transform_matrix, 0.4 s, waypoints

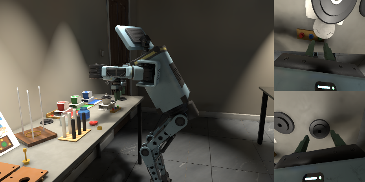R 432 -232 63, 0 0 -100, 0 -100 0, 72. L 354 82 91, 0 0 -100, -17 -99 0, 30. Base. Camera -301 1683 533, 28 -93 -21, -96 -29 -1
right matrix: 1.000 0.002 0.001 0.432 0.002 -1.000 0.001 -0.232 0.001 -0.001 -1.000 0.063; gripper: 0.072
left matrix: 0.986 -0.166 0.000 0.354 -0.166 -0.986 -0.003 0.082 0.000 0.003 -1.000 0.091; gripper: 0.030
base: 0.000 0.000 0.000

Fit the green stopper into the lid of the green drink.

right matrix: 1.000 0.002 0.009 0.429 0.002 -1.000 -0.004 -0.233 0.009 0.004 -1.000 0.026
left matrix: 0.986 -0.167 0.000 0.352 -0.167 -0.986 -0.003 0.079 0.000 0.003 -1.000 0.054
